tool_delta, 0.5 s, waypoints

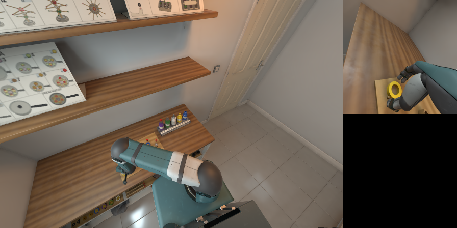R -386 1019 242, 0 100 0, -95 1 31, 57, tips 15 11 124, 21 83 125, 4 83 125. Base. Camera 1059, 0 76 65, 100 0 0

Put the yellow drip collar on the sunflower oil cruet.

R500500515500500500498t500503500i500497500m500497500 B500500500
